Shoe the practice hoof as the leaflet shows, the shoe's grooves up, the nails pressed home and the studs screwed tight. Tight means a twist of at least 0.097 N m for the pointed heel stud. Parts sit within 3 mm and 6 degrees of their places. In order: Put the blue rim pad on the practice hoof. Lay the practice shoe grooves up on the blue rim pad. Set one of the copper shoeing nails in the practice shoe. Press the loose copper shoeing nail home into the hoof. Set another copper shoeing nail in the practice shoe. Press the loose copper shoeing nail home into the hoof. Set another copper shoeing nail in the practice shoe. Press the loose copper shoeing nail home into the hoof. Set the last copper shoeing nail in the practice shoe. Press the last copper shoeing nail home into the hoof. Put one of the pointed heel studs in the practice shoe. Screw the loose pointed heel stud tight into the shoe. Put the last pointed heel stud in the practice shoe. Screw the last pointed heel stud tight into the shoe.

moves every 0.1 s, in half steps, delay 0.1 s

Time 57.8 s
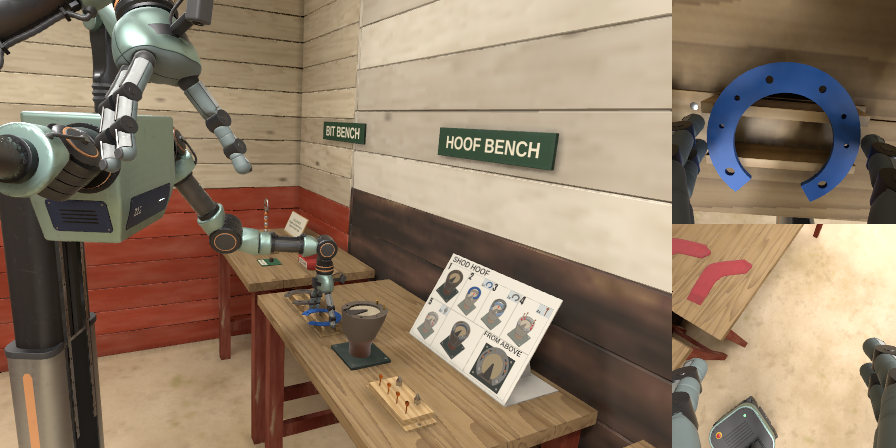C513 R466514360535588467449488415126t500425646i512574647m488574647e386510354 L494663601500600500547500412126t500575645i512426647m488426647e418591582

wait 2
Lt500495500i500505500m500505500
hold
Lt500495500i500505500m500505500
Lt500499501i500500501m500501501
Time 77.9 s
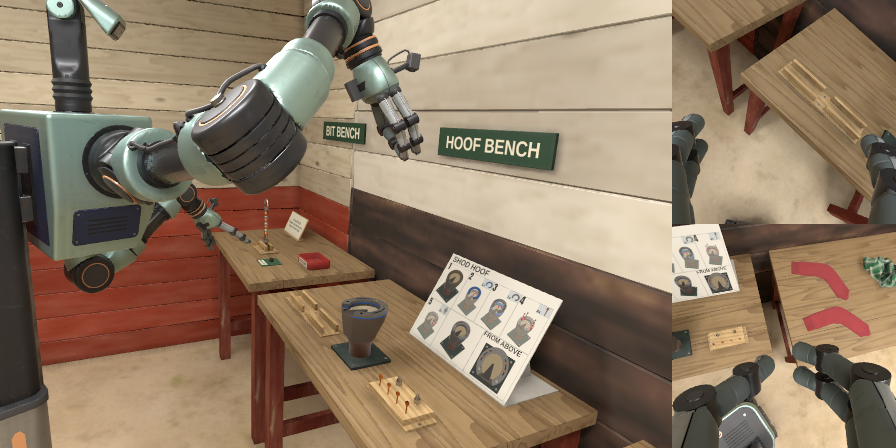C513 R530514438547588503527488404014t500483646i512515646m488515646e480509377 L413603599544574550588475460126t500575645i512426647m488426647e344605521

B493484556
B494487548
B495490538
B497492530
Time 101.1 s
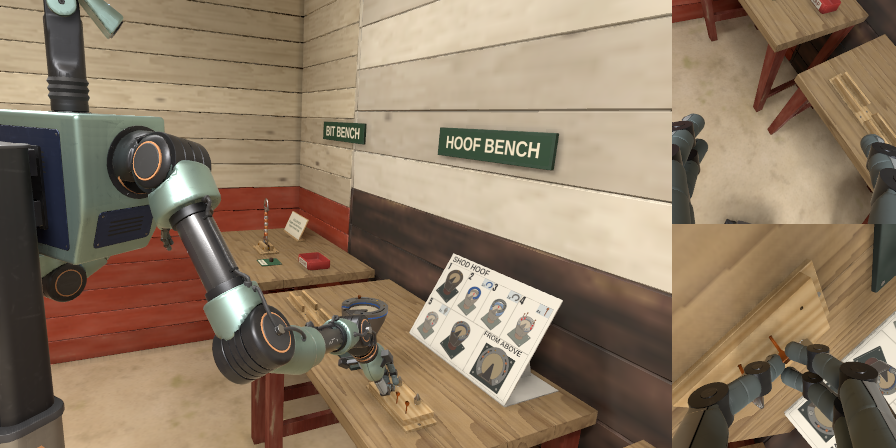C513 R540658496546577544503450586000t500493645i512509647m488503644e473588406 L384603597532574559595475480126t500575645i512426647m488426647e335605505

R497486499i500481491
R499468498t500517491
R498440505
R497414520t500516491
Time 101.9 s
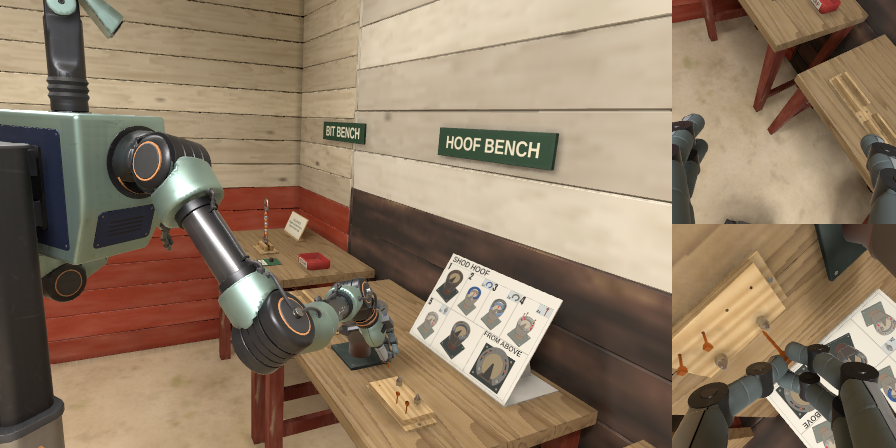C513 R539638504546577543503450586000t500494644i512509647m488500643e481582406 L384603597532574559595475480126t500575645i512426647m488426647e335605505

R484422587501502497500
R483422589501504497500
R482434592501504497500
R483450598t500516492i500480490
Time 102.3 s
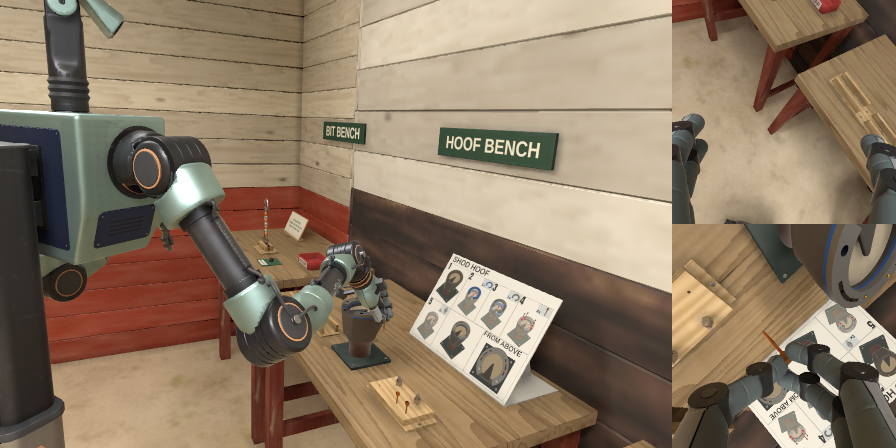C513 R536622521548577542504450586000t500494644i512509647m488500643e478591424 L384603597532574559595475480126t500575645i512426647m488426647e335605505

R482472608498502496500
R482490613
R480500614499502498500
R481506611501504497500
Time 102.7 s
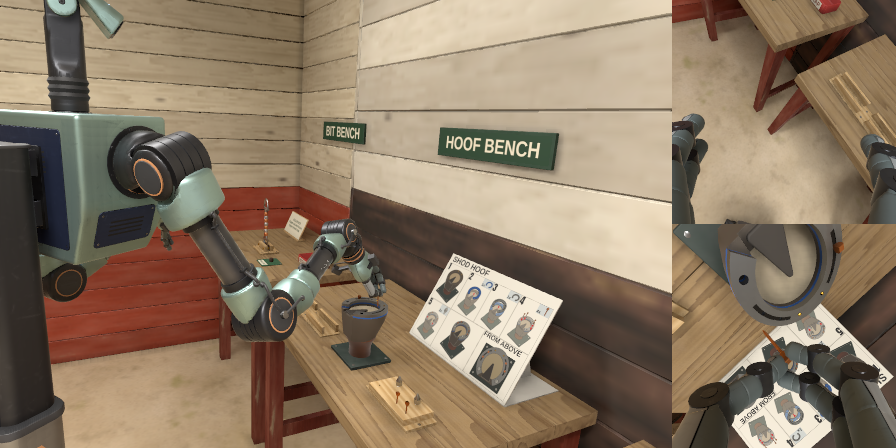C513 R533616546550576541505451587000t500494644i512509647m488500643e466595458 L384603597532574559595475480126t500575645i512426647m488426647e335605505

R482504601
R484504584
R489502551
R494500522
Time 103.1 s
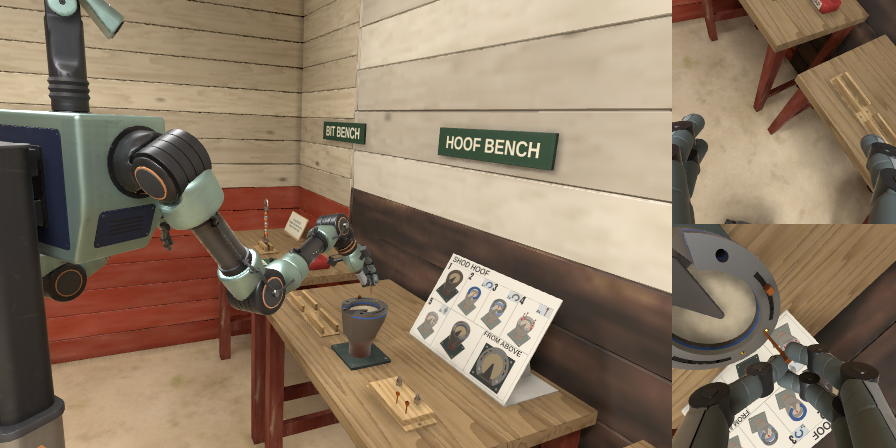C513 R530617564551576540506451587000t500494644i512509647m488500643e461591473 L384603597532574559595475480126t500575645i512426647m488426647e335605505

R498498501
hold
hold
hold
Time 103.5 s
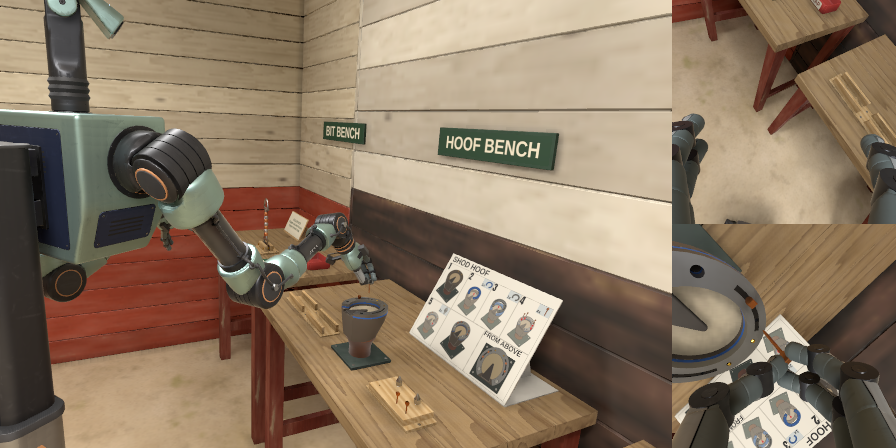C513 R529617567551576540506450587000t500494644i512509647m488500643e461590476 L384603597532574559595475480126t500575645i512426647m488426647e335605505

hold
R501500497
Rt500515492i500479489
hold
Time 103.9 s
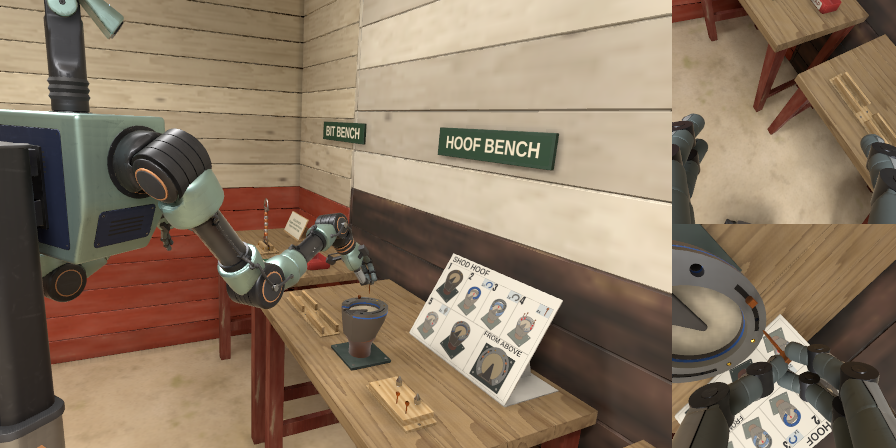C513 R529617567551576540505450587000t500494644i512509647m488500643e461590475 L384603597532574559595475480126t500575645i512426647m488426647e335605505

hold
R498502496503500501500
R498508496504500503500
R498512496505500504500
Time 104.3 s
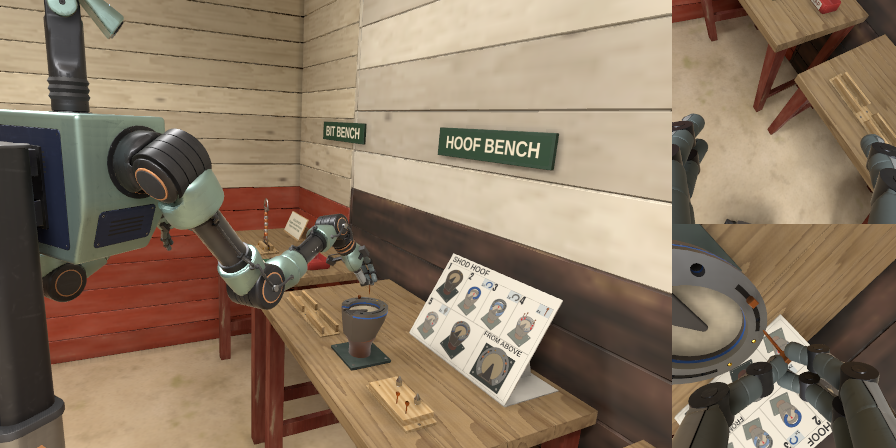C513 R529618567551576541506449586000t500494644i512509647m488500643e461591474 L384603597532574559595475480126t500575645i512426647m488426647e335605505

R498510496506500503500
R498508496
R497506499
R497508499
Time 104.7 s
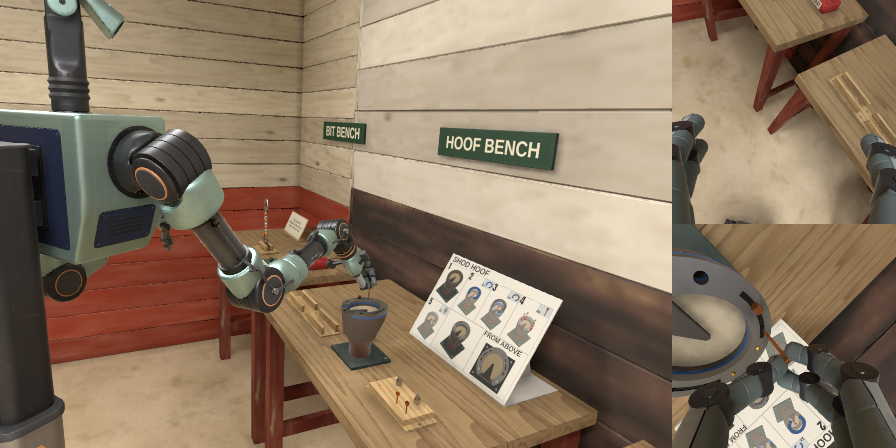C513 R529620566550575543507447584000t500494644i512509647m488500643e461591473 L384603597532574559595475480126t500575645i512426647m488426647e335605505

R497508499
R499506498
hold
hold
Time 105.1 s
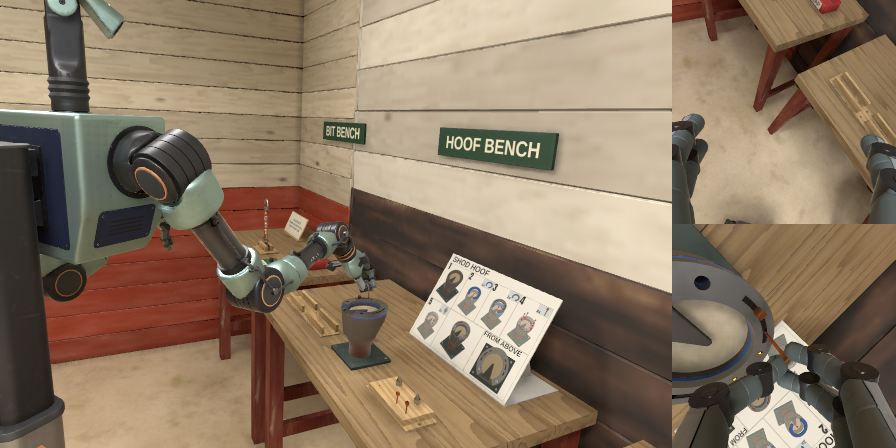C513 R529622567550575543507447585000t500494644i512509647m488500643e461591473 L384603597532574559595475480126t500575645i512426647m488426647e335605505

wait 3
R497496499
hold
hold
R498502496
R498506496
R498512496
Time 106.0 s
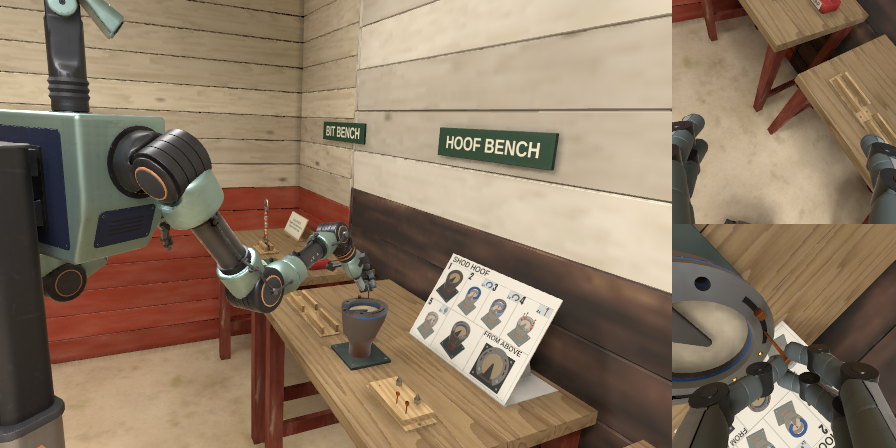C513 R529623566550575543507447585000t500494644i512509647m488500643e461592473 L384603597532574559595475480126t500575645i512426647m488426647e335605505

R499514498t500515493i500478488
R497514499
R497512499
hold
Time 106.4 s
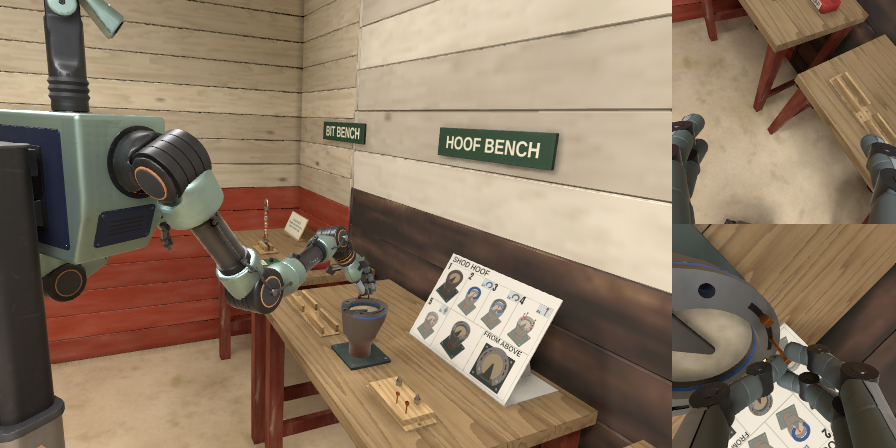C513 R529625567550575544506447584000t500494645i512508646m488500643e460592473 L384603597532574559595475480126t500575645i512426647m488426647e335605505

R499506498
hold
hold
R499498498t500511494i500483492m500494497
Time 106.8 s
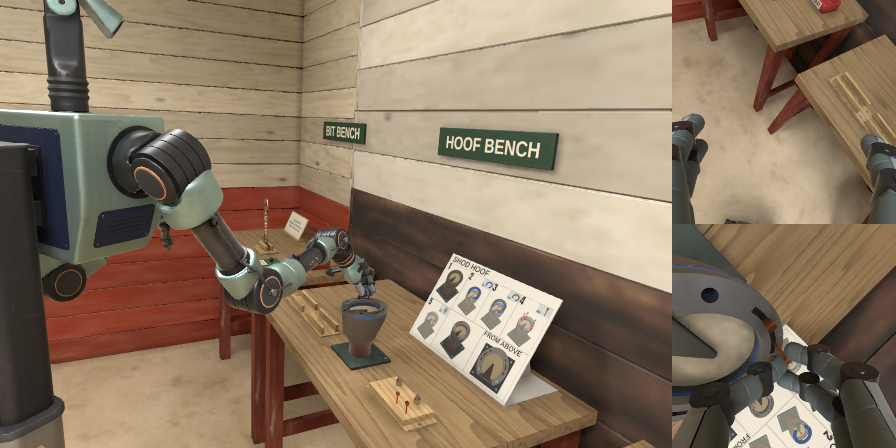C513 R529626567550575543507447584000t500494645i512508646m488500643e460592473 L384603597532574559595475480126t500575645i512426647m488426647e335605505

Rt500504498i500494498m500498499
R499496498t500499500i500501500m500501500
R499494498t500498500i500502500m500502500
R499488498495494496500t500497500i500503500m500503500
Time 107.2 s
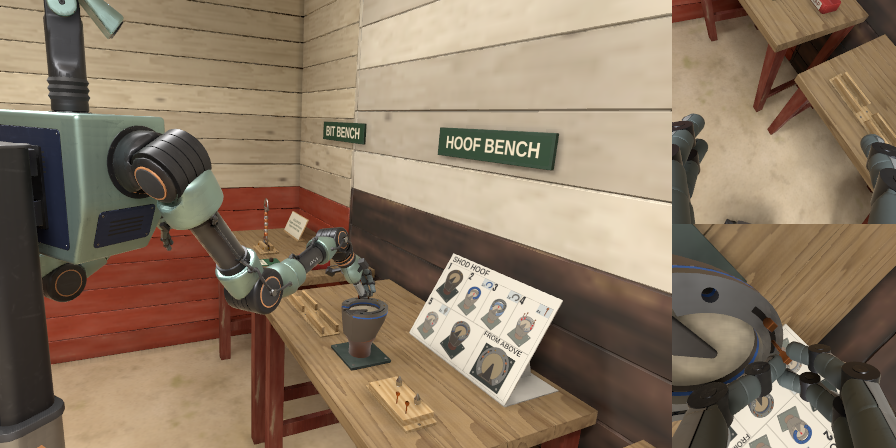C513 R529626566550575543507447585000t500492645i512511647m488501644e460592473 L384603597532574559595475480126t500575645i512426647m488426647e335605505

R499482498491488491500t500496500i500503499m500504500
R499476498484480484500t500492500i500506499m500509502
R500478496480474479500i500503499m500510502
R502482492478470476500t500496500i500502500m500509502
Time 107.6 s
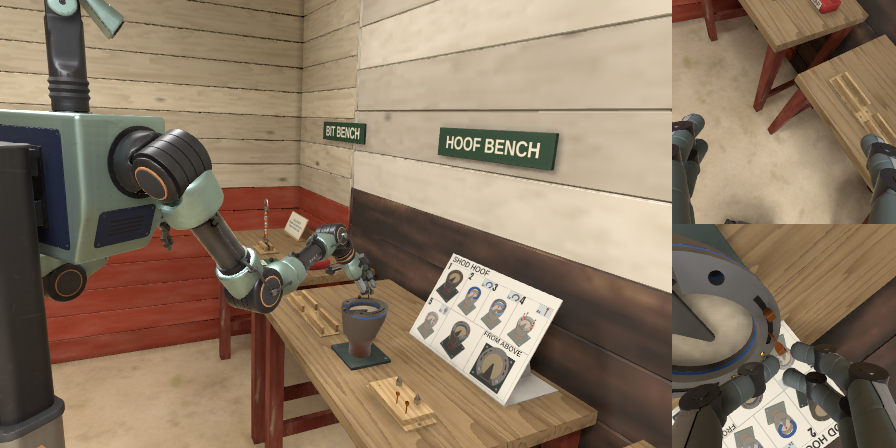C513 R529622566552575542490456589010t500485645i512515646m488509645e460592473 L384603597532574559595475480126t500575645i512426647m488426647e335605505

R507488487479472478500
R510496485482476480500m500503501
R510500485485482485500
R506508490491488491500
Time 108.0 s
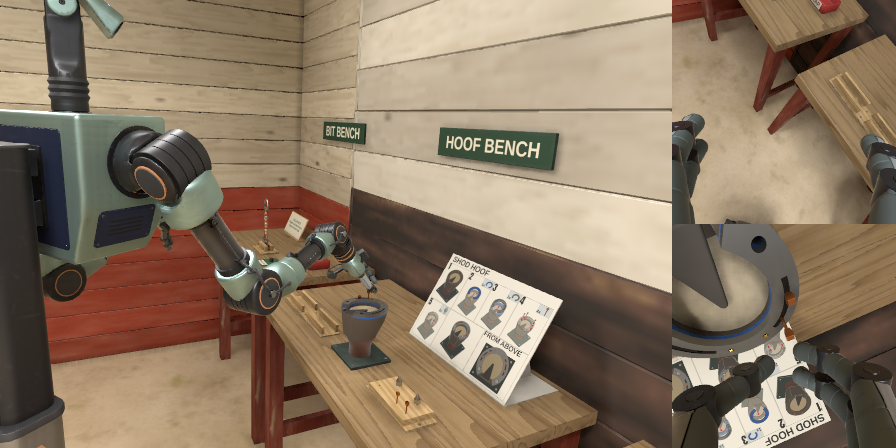C513 R531621564554573542471469591014t500484645i512516646m488515646e460592472 L384603597532574559595475480126t500575645i512426647m488426647e335605505

R502512495
R498518496
R498520496
R498526496
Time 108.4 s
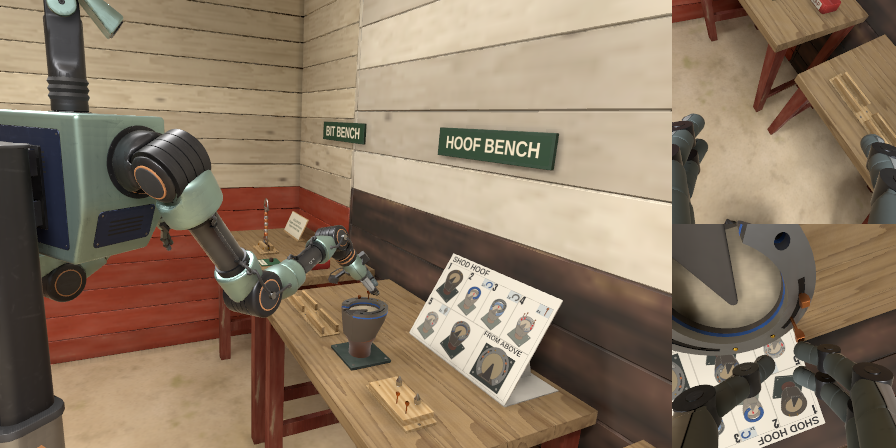C513 R531623564555572542467472590015t500484645i512517646m488515646e460593471 L384603597532574559595475480126t500575645i512426647m488426647e335605505

R498530496
R498532496
R498530496i500498500
R496530497i500498501
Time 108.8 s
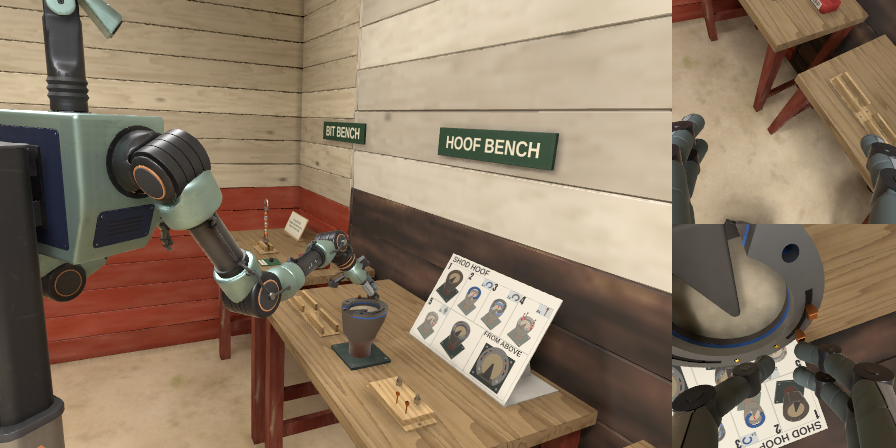C513 R532627564555572543467472590015t500484645i512516646m488515646e460593470 L384603597532574559595475480126t500575645i512426647m488426647e335605505

R495532496i500498501
hold
R497532495
hold
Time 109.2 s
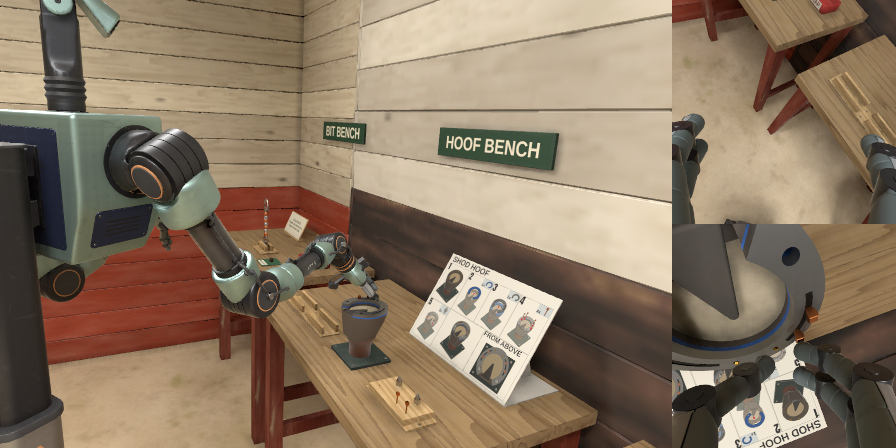C513 R532627564556571544467471590015t500484645i512516646m488515646e460593470 L384603597532574559595475480126t500575645i512426647m488426647e335605505

Ri500498502
R496526493
R498496488495502503500
R501466477
R507456446499504503500
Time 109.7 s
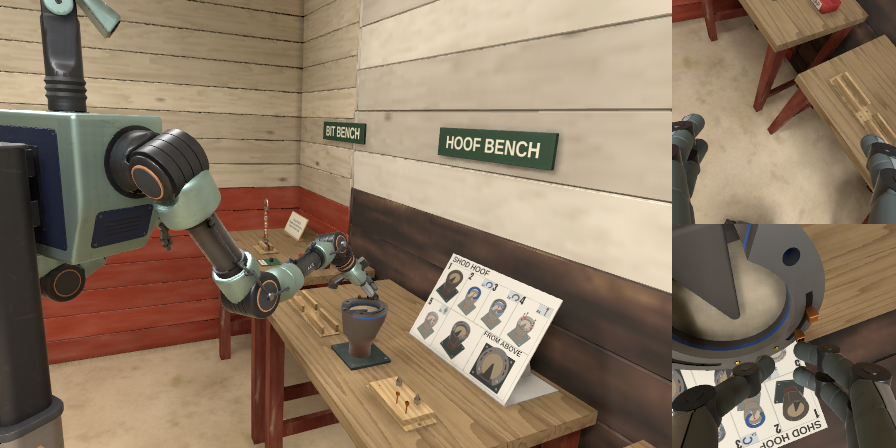C513 R531626563555572543467471590015t500484645i512517648m488515646e460593470 L384603597532574559595475480126t500575645i512426647m488426647e335605505

R512464409505508504500i500499499
R513486386506510506500i500501499
R515494382508512507500
R516502388509512509500
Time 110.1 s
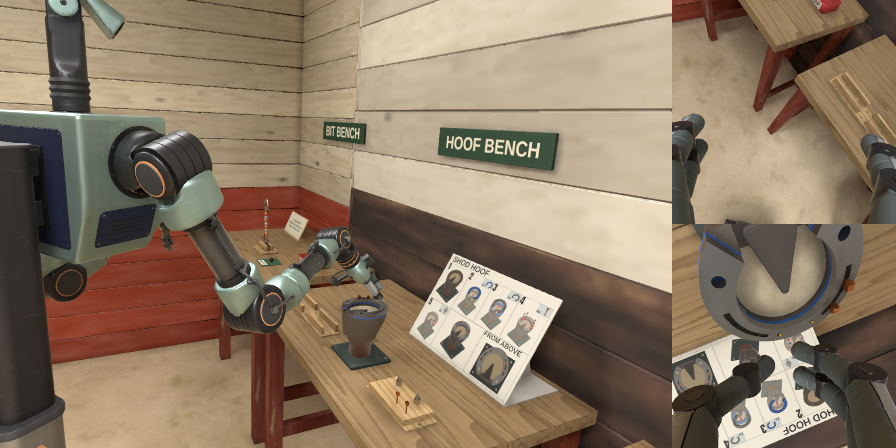C513 R534620545555573541473468591014t500484645i512515647m488515646e466597450 L384603597532574559595475480126t500575645i512426647m488426647e335605505

R517510390509514509500
R516520393509514509500
R514532397509514509500
R512544397510514510500
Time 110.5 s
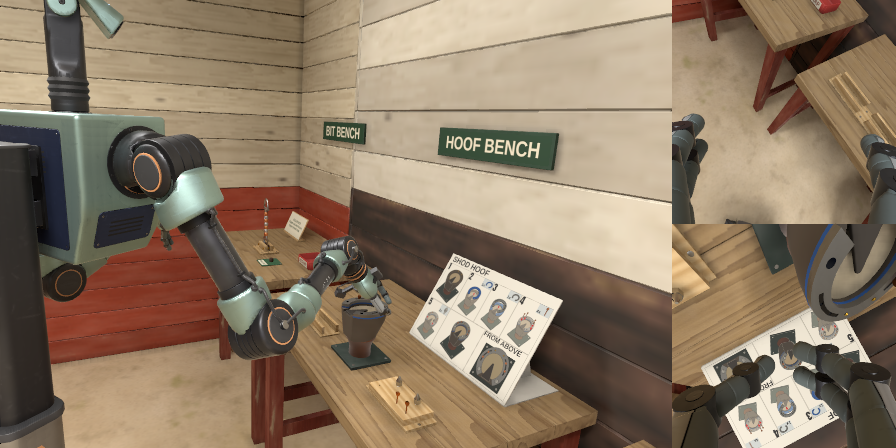C513 R537623526554573541483462591014t500484645i512516647m488515646e473595430 L384603597532574559595475480126t500575645i512426647m488426647e335605505

R512550405509514509500
R513556406509514509500
R513560406509514509500
R512560409508512507500
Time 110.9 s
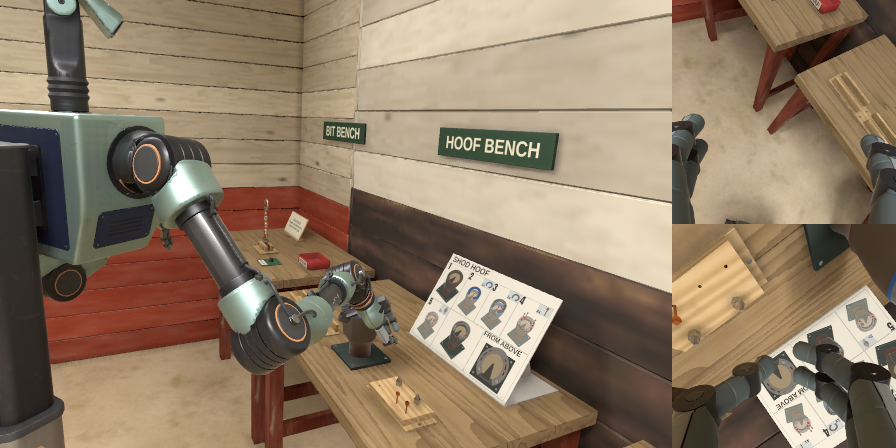C513 R540633505554574541494455589014t500484645i512516647m488515646e479584408 L384603597532574559595475480126t500575645i512426647m488426647e335605505

R511562412506510506500
R506560433505508504500
R503550460504506503500
R499530485
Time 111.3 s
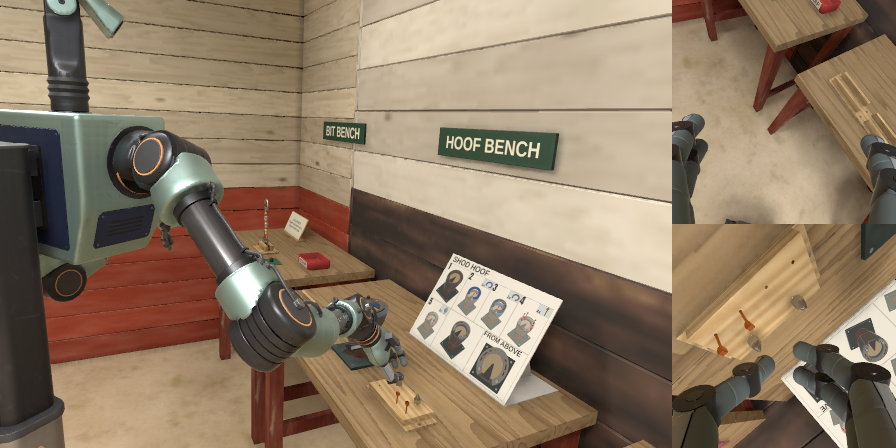C513 R543646489553574541503450587014t500484645i512516647m488515646e481576397 L384603597532574559595475480126t500575645i512426647m488426647e335605505

hold
R498498501500500500500
hold
hold
